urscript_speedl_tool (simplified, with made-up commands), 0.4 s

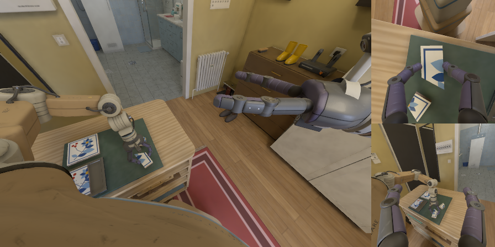R 88 115 187, -88 8 47, 48 20 85, 126, tips 0 -74 146, 0 74 147. L -200 590 277, 21 96 -21, -73 1 -69, 42, tips 0 28 146, 0 -31 146. Base. Camera 649, 2 76 66, 100 -2 0

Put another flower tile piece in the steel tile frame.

right: speedl(in_tool([0.000, -0.001, 0.001, 0.00, 0.00, 0.00]), a=5)
right: rq_move(0)
right: set_thumb([0.000, 0.000, 0.000])
right: set_index([0.000, 0.000, 0.000])
left: speedl(in_tool([-0.065, 0.225, -0.040, 0.08, 0.02, 0.30]), a=5)
left: rq_move(199)
left: set_thumb([0.000, 0.000, 0.000])
left: set_index([0.000, 0.000, 0.000])
set_base([0.000, 0.000, 0.000])
